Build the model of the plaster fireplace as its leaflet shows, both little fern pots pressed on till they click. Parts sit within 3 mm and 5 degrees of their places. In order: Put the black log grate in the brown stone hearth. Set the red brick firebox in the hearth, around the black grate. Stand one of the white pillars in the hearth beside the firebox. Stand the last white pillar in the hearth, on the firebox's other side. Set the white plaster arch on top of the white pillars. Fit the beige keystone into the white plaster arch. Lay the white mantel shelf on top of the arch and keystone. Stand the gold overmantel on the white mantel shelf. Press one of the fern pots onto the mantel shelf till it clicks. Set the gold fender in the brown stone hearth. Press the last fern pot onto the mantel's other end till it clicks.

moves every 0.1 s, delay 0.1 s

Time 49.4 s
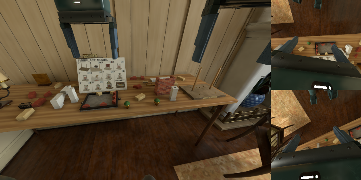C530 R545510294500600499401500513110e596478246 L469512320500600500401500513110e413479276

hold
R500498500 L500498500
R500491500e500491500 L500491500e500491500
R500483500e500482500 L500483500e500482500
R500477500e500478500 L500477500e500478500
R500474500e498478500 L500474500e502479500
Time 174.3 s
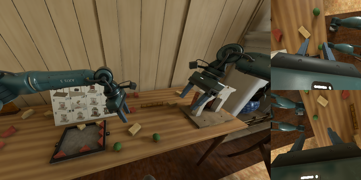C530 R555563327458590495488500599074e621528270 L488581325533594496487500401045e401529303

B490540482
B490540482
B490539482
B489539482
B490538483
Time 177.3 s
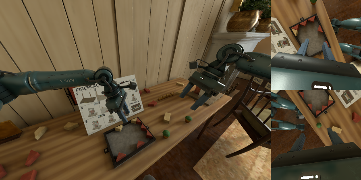C530 R555563327458590495488500599074e619528269 L488581325533594496487500401045e399530304

B498506497
B499505498
hold
B500501500
hold
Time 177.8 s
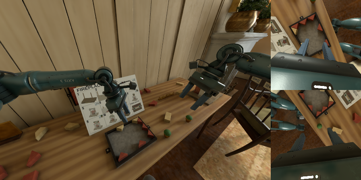C530 R555563327458590495488500599074e619528269 L488581325533594496487500401045e399530304

hold
R499507501 L492499500500498500500
R499516504500498501500 L483498501500495500500
R500529508500494502500 L470498502500489500500
R502541513499490503500 L459500503500483500500
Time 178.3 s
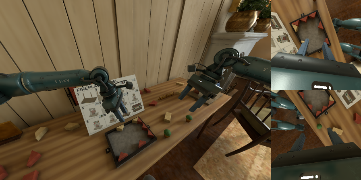C530 R555567329457590494486500599074e618530270 L483580326533594498492501400045e396530302

R503549515499485505500 L453502504500478500500
R502553515498482506500 L451503504500475500500
R500554512498481506500 L452503504499473500500
R497554508498481506500e479525521 L453503504499472501500
R492551502498483505500e480523516 L456503504500471501500
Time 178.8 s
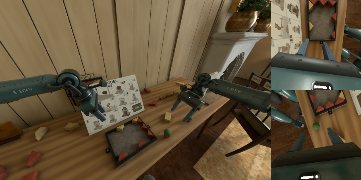C530 R556595336452585476457501590074e612543279 L458582328532594513537500407045e378534283

R489546496498486504500e482523513 L457502504500471500500
R489535493498491503500e488517507 L457502504500470500500
R492520494499496501500e494510503 L457503504500470501500
R496509497500498500500 L458502504500469501500
L459502503500469500500
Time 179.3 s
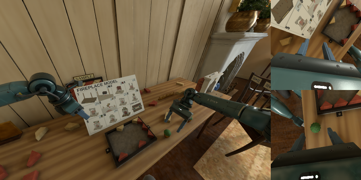C530 R551614334453581465441501580074e604554285 L434583330520594528581500442045e369538265

L459502503500469500500
L460502503500469500500
L460502503500468501500
L459502502500468501500
L460502502500469500500
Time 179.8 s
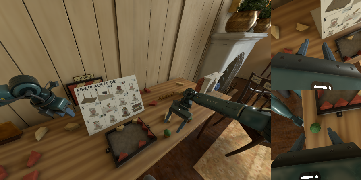C530 R551614334453581465440500580074e604554285 L414584331503594534600500492045e366541255

L460502502500468500500
L460502502500468500500
L461502501500469500500
L461501500500469501500
L460501500500469501500
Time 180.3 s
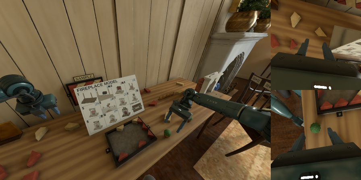C530 R551614334453581465440500580074e604554285 L390585332482594529584500555045e365542250

L460502501500469500500
L460502501500469500500
L460502500500469500500
L459503499500469501500
L458503500500470501500
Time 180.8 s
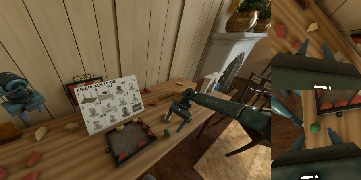C530 R551614334453581465440500580074e604554285 L367586332469594513538500592045e366542252

L458503500500471500500
L456503500500471500500
L456503500500471501500
L454505500500472501500
Re500500501 L454507500500474501500e507494522
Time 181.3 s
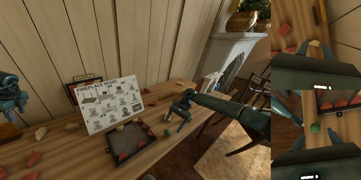C530 R551614334453581465440500580074e604554285 L344588332467594494483500599045e367541260

L455509499500477501500
L458510499501480501500
L471513498500487500500
L483512499500493500500
L492507499500497501500
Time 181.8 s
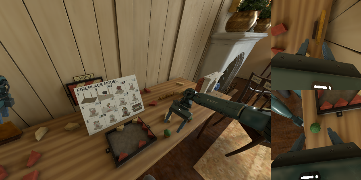C530 R551614334453581465440500580074e604554285 L324593331471594483450500587045e372539273

L498502500
hold
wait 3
L501501501
hold
hold
